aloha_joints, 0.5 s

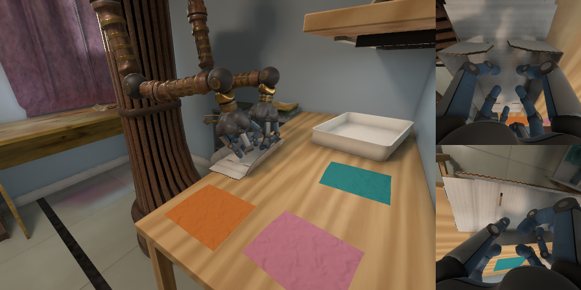R joints -27 6 16 95 10 -90 -48, 608 -66 844, 14 24 -96, 47 84 28, 24, tips 0 -9 183, 34 0 132, 0 35 132, -34 0 132. L joints -19 9 9 89 12 -94 -120, 601 74 827, 2 -24 -97, 66 73 -17, 54, tips 0 36 178, 37 -1 179, 0 -37 179, -37 0 179. Torso joints 546. Base. Camera 1010 -642 1178, -62 68 -40, 75 66 -4
[-0.330, 0.151, 0.162, 1.558, 0.215, -1.639, -2.096, 0.28, 0.000, 0.036, 0.178, 0.037, -0.001, 0.179, 0.000, -0.037, 0.179, -0.037, 0.000, 0.179, -0.471, 0.102, 0.277, 1.654, 0.181, -1.565, -0.846, 0.12, 0.000, -0.009, 0.183, 0.034, 0.000, 0.132, 0.000, 0.035, 0.132, -0.034, 0.000, 0.132, 0.546, 0.000, 0.000, 0.000]

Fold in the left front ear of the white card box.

[-0.327, 0.150, 0.166, 1.538, 0.230, -1.623, -2.110, 0.33, 0.000, 0.046, 0.181, 0.042, 0.006, 0.181, 0.000, -0.038, 0.179, -0.038, 0.000, 0.179, -0.387, 0.172, 0.304, 1.613, 0.240, -1.657, -1.150, 0.08, 0.000, -0.001, 0.179, 0.034, 0.000, 0.132, 0.000, 0.035, 0.132, -0.034, 0.000, 0.132, 0.545, 0.000, 0.000, 0.000]
